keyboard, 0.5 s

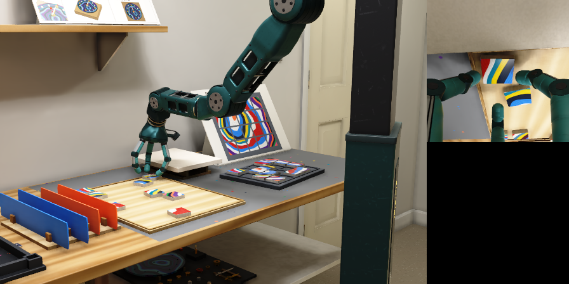R -211 436 1756, -16 97 -15, 21 -12 -97, 56, tips 0 -36 153, 31 18 152, -32 18 152. Base. Camera 479, 0 19 98, 100 0 0

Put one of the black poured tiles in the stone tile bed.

> f7 x2 thumb 0 4 0 index -4 -2 0
